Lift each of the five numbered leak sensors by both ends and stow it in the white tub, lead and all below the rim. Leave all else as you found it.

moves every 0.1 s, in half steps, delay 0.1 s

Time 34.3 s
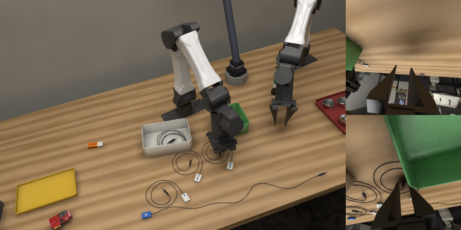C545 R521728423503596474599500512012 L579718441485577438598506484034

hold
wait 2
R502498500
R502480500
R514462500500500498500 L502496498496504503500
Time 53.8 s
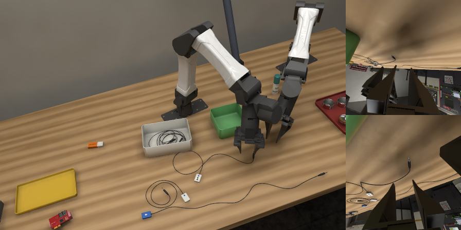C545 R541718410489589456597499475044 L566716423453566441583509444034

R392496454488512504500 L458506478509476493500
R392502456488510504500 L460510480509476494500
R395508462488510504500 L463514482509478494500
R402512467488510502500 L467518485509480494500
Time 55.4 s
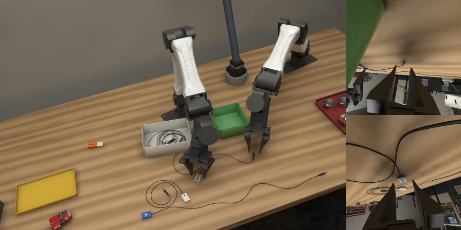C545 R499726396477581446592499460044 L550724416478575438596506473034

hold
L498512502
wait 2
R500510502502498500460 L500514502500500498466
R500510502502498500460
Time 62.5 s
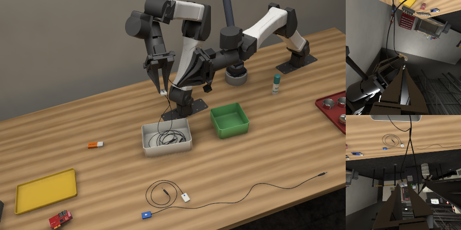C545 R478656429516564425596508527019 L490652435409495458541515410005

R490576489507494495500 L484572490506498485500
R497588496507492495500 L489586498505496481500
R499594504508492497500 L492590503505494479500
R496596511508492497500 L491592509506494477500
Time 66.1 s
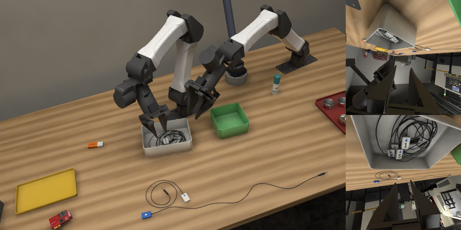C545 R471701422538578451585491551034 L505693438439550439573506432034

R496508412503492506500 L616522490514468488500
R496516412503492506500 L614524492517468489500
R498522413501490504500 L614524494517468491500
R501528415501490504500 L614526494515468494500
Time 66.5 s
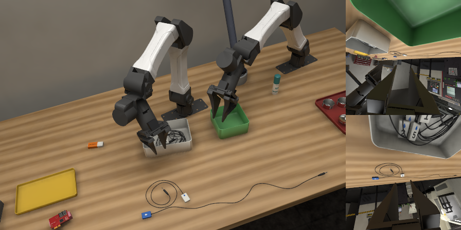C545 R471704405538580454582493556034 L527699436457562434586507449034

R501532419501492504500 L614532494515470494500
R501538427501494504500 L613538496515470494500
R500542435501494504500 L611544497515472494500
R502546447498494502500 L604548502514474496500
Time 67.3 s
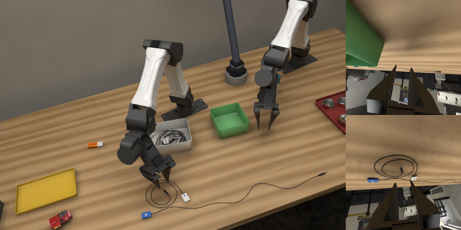C545 R472719386539581456578496562034 L564716436483575436598506480034

L516506499500496500500
hold
R504504499
R504508499 L504492497
R504522499
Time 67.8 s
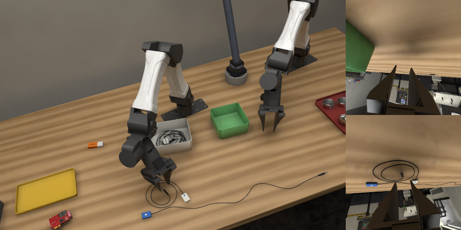C545 R472721386539581456578496563034 L568718436485576437598506483034

R504536499
R504540499
R502532500
hold
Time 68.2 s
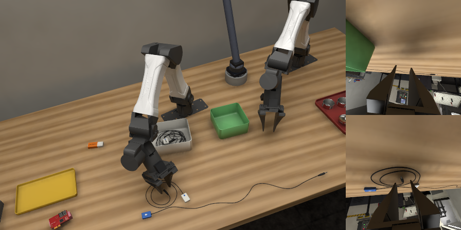C545 R472727386540581456578496563034 L568718436485576437598506483034

R502512500
hold
hold
R502512500500500500466
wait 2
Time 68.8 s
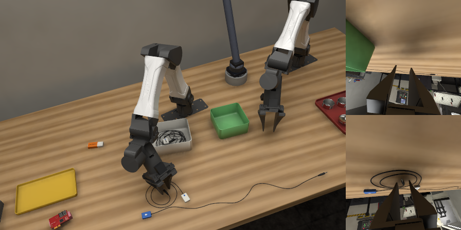C545 R472727385540580455578497563005 L568718436485576437598506483034

hold
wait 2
R500502502
R502482502
R516456501502502500500 L500494498498500502500
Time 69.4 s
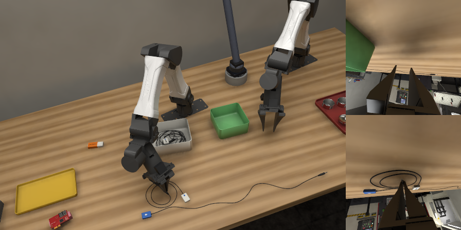C545 R472727386540580456578496563005 L568718436485576437598506483034

R531430501500506500500 L502492498496502503500
R551414504498510500500 L502492500494504503500
R570410509498512500500 L502494500494506503500
R582418517500516500500 L502496500494508503500
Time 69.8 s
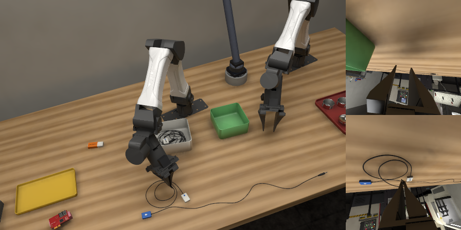C545 R478717387539581455580495560005 L568718436483575436598506481034

R589428524500520500500 L502494500494510503500
R594442530500524500500 L504494501492512503500
R599456535500524500500 L504492499492512503500
R603468538500526500500 L504494499492512503500
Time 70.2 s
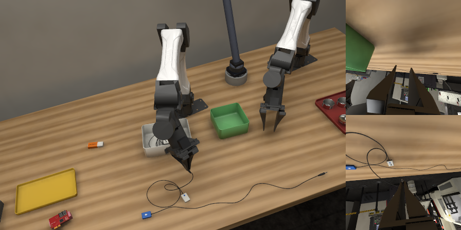C545 R495702390533580450587495549005 L568718436478572435597507475034

R606478540500526500500 L502492500491514506500
R608488540500528500500 L502494502491514506500
R608498540498528498500 L504494501491514506500
R606510542498528500500 L504494501493514505500
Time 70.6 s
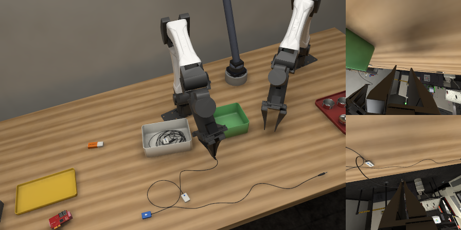C545 R516698397524581446594495533005 L569717436470568433594508466034

R602520543498526500500 L504494501493512505500
R600532541498526500500 L502494500493512505500
R596548542498524502500 L502496502493512505500
R586562543501522504500 L504496501492510503500
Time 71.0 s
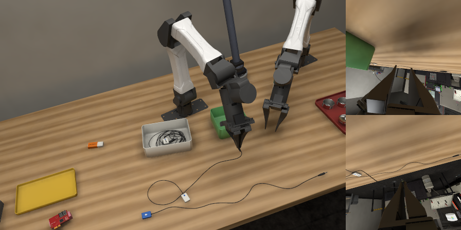C545 R537701406514580441599494516005 L569717437462564433590510458034

R578574542501518504500 L504496501492510503500
R563586539501514506500 L502496500495508505500
R538594533501510506500 L502498500495506505500
R518584522501506504500 L502496500496504503500
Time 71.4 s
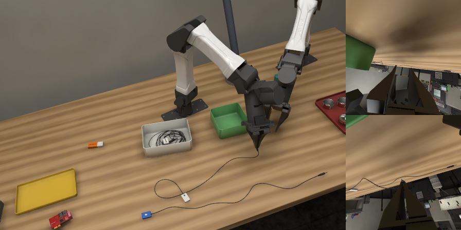C545 R553714413504580440600497503005 L570718437457561434587510452034

R504564512
R500538502500502502500 L500496500498502500500
hold
R500508502
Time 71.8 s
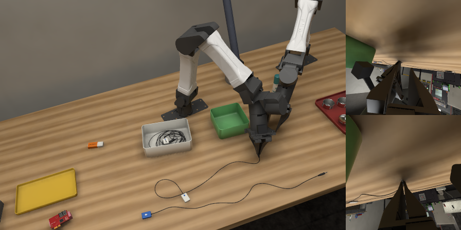C545 R555727416501580441600498500005 L570718437455560434586511450034

hold
hold
R500506500500500500539
hold
hold
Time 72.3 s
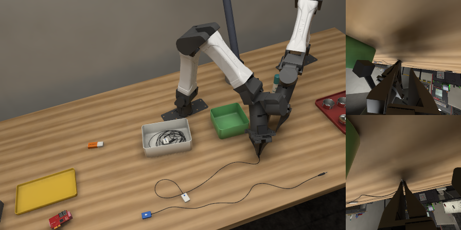C545 R555727416501580440600498500015 L570718437455560434586511451034

hold
hold
hold
R496496503
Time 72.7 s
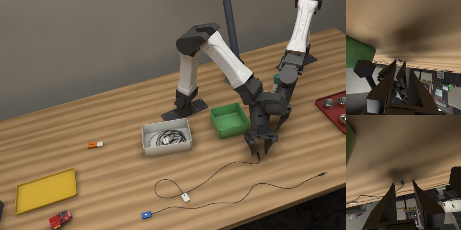C545 R555727416502580440600498500044 L570718437455560434586511451034

R496474503
R493448497 L499494496500500500500
R487428484502498500500 L494492491500496498500
R471426472502494500500 L491492481502492498500
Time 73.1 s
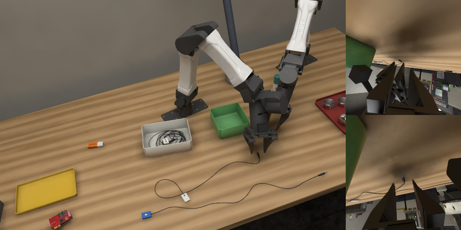C545 R554723416500581441600500500044 L570718437455560434586511451034

R445436460502492500500 L486494476504490497500
R424450455502488500500 L480498477507490495500
R411462449502484498500 L478500475509488494500
R403476449502482498500 L475502472509484494500
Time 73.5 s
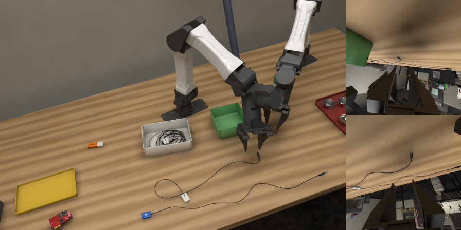C545 R542710407504582443600499506044 L567716432461563433590509457034

R399490449500482500500 L477502469509482494500
R399500447500480498500 L475504468509484494500
R399508447500478498500 L475504468509484494500
R399516447498480498500 L475508468509484494500
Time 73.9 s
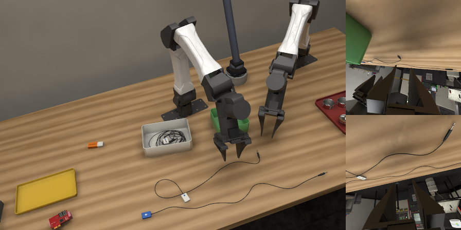C545 R525708398511582444598498517044 L563716427470567433594509466034

R403524449498480498500 L477512469511484494500
R405536448500482498500 L478516473512484496500
R405544450500484498500 L480520477510486496500
R409546450498486498500 L483522480508488497500
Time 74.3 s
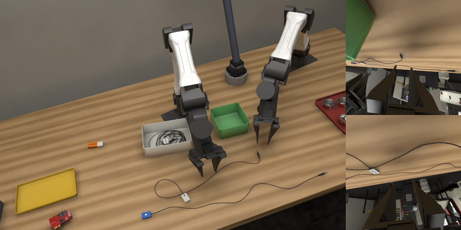C545 R504714386521581445595497532044 L557717420480573435597508478034

R415546451497488496500 L487520484506490497500
R435538462498492498500 L490516489504492497500
R464522479
hold
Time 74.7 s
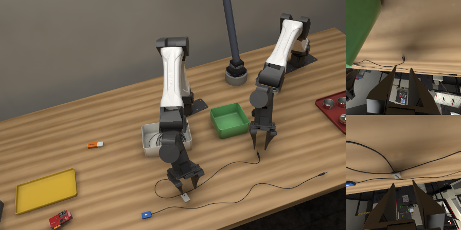C545 R490722379525580446592497538044 L555720417485575436599507484034

hold
hold
R498516490 L496520501
R498530486 L494536503
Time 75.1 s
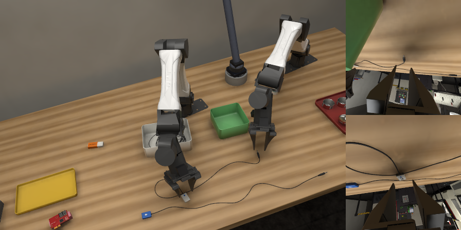C545 R488723379525581446592497538044 L555720417485575436599507485034

R498534490 L496542503502500498500
R500528498 L500536502
R500518502 L500522500
hold
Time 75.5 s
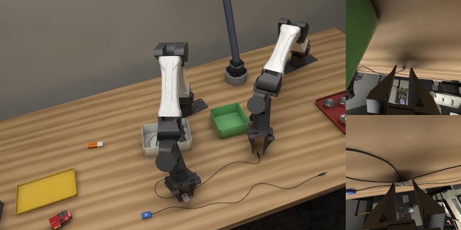C545 R488727377525580446592497538043 L555726417485575436599506485034

hold
R500510502500498498460 L502512502502500500466
R500510502500498498460
R500510502500498500460
hold
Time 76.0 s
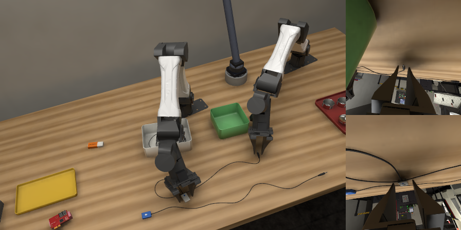C545 R488727377526580446592496538043 L555726417485575436599506485012

hold
R500512502500500500474
R500508502 L499508504
R498492502 L499492504
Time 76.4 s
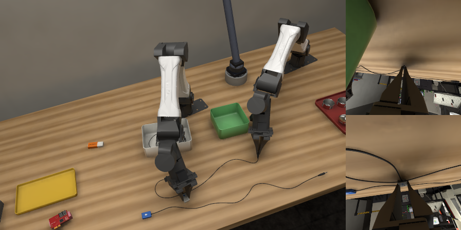C545 R488727377526580445592497539019 L555726417485575436599506485005

R501472504 L500470502500500500500
R497440505500502500500 L498434502496504501500
R498412502496504503500 L496398501488508504500
R496392503494506503500 L491372497481514505500
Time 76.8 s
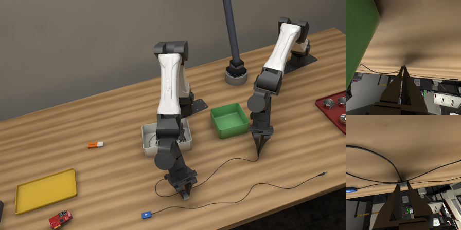C545 R488723378526581447592496538019 L555722418485576436599505484005

R491388509494510503500 L486364498475518508500
R493390519496510503500 L482368501473520508500
R489392530498512502500 L479376505473522510500
R489394536496512503500 L471384509473524510500
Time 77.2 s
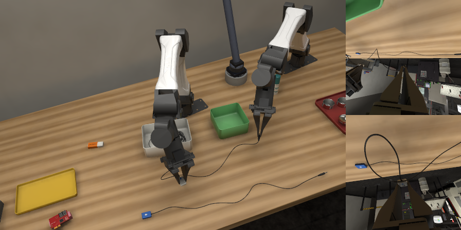C545 R487703380521579443594499533019 L553698417475565428596507473005

R486396543496514503500 L463388510471526511500
R483400549496516503500 L452390514472526513500
R480406556497516505500 L442394515472526515500
R478414564497516505500 L426400518471526519500
